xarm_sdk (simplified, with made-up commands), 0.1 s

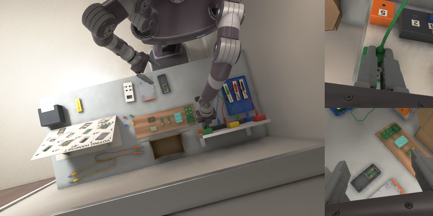R 259 -196 289, 53 57 -63, 82 -52 23, 94. L 579 10 206, 54 0 -84, 0 100 0, 12. Base. Camera 531 -228 1396, -8 3 -100, 23 97 1
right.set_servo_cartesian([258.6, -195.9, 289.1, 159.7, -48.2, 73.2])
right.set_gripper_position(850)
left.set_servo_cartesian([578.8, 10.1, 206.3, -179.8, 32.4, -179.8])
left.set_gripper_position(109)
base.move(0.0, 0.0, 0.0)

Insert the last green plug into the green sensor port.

right.set_servo_cartesian([261.0, -195.4, 288.7, 159.9, -48.1, 73.0])
left.set_servo_cartesian([591.2, 12.5, 207.7, -180.2, 33.9, -179.5])
left.set_gripper_position(1)
base.move(-0.1, 0.0, 0.0)
